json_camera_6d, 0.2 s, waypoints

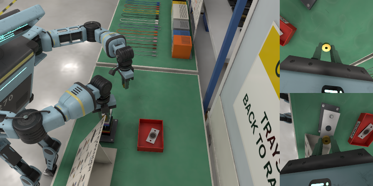R -170 117 1118, -3 72 70, 94 -21 27, 25. L -82 -45 1295, -4 71 70, -47 -63 61, 27. Base. Camera 1041, 4 -71 -71
{"right": {"position": [-0.170, 0.117, 1.118], "rotation": [-0.339, -0.665, 0.665, 0.940, -0.214, 0.265], "gripper": 0.025}, "left": {"position": [-0.082, -0.045, 1.295], "rotation": [-0.880, 0.311, -0.359, -0.474, -0.633, 0.613], "gripper": 0.027}, "base": [0.000, 0.000, 0.000]}

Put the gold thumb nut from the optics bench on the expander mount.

{"right": {"position": [-0.169, 0.118, 1.120], "rotation": [0.542, -0.579, 0.609, 0.840, 0.398, -0.369], "gripper": 0.019}, "left": {"position": [-0.110, -0.078, 1.269], "rotation": [-0.289, 0.669, -0.685, -0.957, -0.232, 0.176], "gripper": 0.020}, "base": [0.000, 0.000, 0.000]}
